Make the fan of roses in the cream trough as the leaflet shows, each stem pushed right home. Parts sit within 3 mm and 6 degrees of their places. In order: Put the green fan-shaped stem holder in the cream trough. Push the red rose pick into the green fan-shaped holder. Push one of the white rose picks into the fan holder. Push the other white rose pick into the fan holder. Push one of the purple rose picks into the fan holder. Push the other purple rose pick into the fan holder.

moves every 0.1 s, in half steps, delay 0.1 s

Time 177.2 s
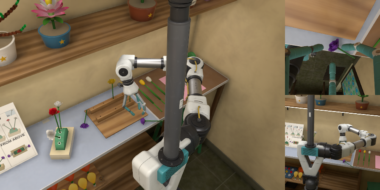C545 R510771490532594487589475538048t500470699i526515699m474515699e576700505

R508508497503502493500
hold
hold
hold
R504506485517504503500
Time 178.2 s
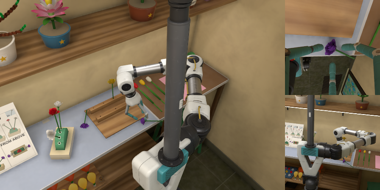C545 R514779487531594513592467523048t500470699i526515699m474515699e575699505

R514540500
R511532502
R507520500
hold
hold
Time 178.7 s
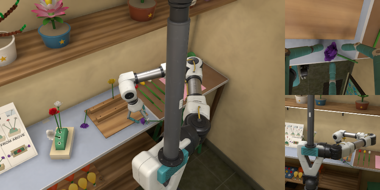C545 R516786487531594515592467522048t500470699i526515699m474515699e576702505

hold
hold
Rt500502501i498499501m502499501
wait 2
Rt500503501i498499501m502499501
Rt500503500i498499500
Rt500504500i498498500m503498500
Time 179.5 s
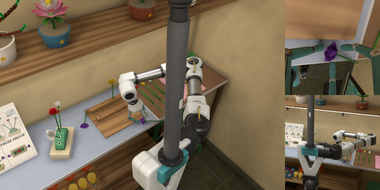C545 R516786487531594515592467522042t500473701i523514701m476514701e576702505

Rt500504500i497498500m503498500
Rt500504500m503498500
Rt500504500i497498500m503498500
Rt500504500i497498500m504498500
Rt500504499i497498499m504498499
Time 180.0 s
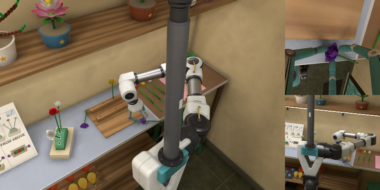C545 R516786487531594515592467522031t500480701i519511700m480511701e576702505

Rt500505499i497498500m504498499
Rt500505499i496498500m504497499
Rt500505498
Rt500505499i497497499
Rt500505499
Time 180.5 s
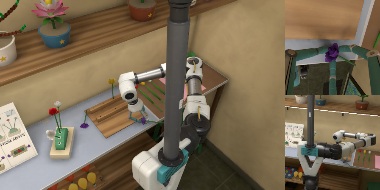C545 R516786487531594515592467522028t500482700i518511701m482511701e576702505

R501488497
R501472497
R501458497
R499452498
R499454498e508478497
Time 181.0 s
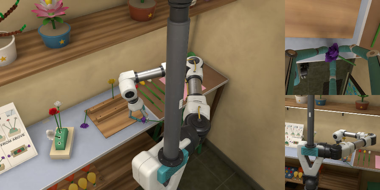C545 R516781487530594515592467522028t500482701i518511701m482511701e577700505

R501460497
R501470497
hold
hold
hold
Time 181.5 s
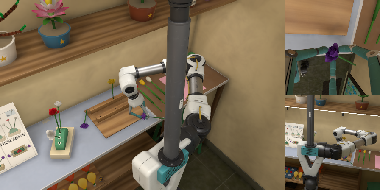C545 R516775487530594515592467522028t500482701i518511701m482511701e577697504

hold
R474488487500494510500
R445478477500488522500
R417468465503482532500
R400462457503478539500
R389458453504478541500e474480501
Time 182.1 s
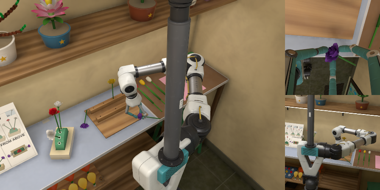C545 R506772484518597518593478528028t500482701i518511701m482511701e574695505

R387456449504476541500
R385454446506476540500
R387454442506476540500
R389454441506478537500
R391454437507480534500
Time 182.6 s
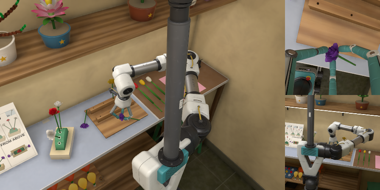C545 R483764475489597521591501542028t500482700i518511701m482511701e566692505

R393452433507480531500e434480492
R395450429507482527500e427476490
R398448423506484523500e415470483
R401448417508484519500
R407454408507484517500
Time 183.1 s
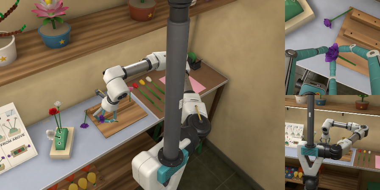C545 R457753460465591523582518555028t500482700i518511701m482511701e546686501

R411456403510482518500
R417464397511480519500
R420472392513478523500
R426482386515476526500e408478452
R430488381517476527500e408474445
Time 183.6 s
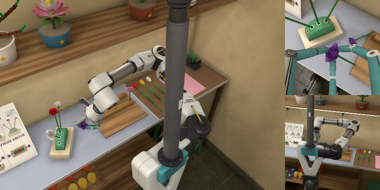C545 R437745440450583524570523567028t500482700i518511701m482511701e524680492

R435496377518474529500
R439502377521474530500
R443508383522474531500
R448512393521476530500
R454514405521478530500
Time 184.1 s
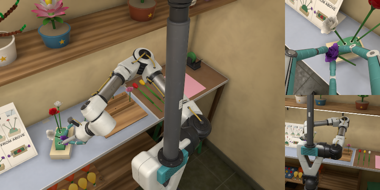C545 R423744416430567524552525582028t500482700i518511701m482511701e503677477

R460516421519480528500
R467520445519482524500
R474522467516486520500
R486518483
R494510492506496508500
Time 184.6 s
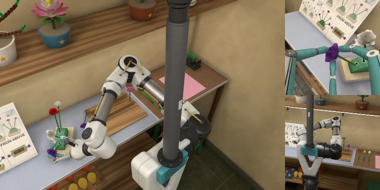C545 R414747403417551522537521591028t500482700i518511701m482511701e493678468

hold
hold
hold
hold
hold
R501502504
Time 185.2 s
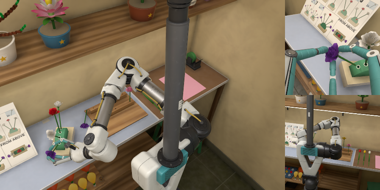C545 R414748402415548521535521591028t500482700i518511701m482511701e493679467

R501506512
R501510516
R501512516
R500512514
R499512516
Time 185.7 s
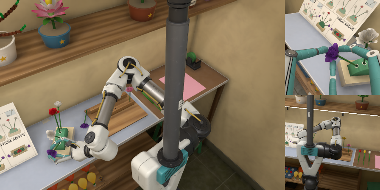C545 R414750406415548521535521591028t500482700i518511701m482511701e495680470

R499512516
R499510513e510498515
R500506507
hold
R499500498500500500500
